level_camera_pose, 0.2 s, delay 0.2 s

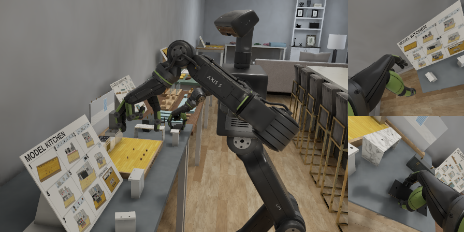R 38 588 1810, -4 100 1, -99 -4 17, 46, tips 15 16 124, 24 76 125, 7 76 125, -10 41 57, -22 42 51. L -81 280 858, 1 100 0, 100 -1 2, 73, tips 15 -3 125, 24 -91 126, 7 -91 125, -10 -40 66, -21 -39 60. Base. Camera 598, 1 28 96, 100 -4 0
R509647703496600501401496517046t500500500i500500500m500500500r500500500l500500500 L480570464501600500600499502073t500500500i500500500m500500500r500500500l500500500 B500500500

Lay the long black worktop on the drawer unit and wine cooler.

R509628701496600501401496517031t501511498i499495499m500495498r499502499 Lm499499500
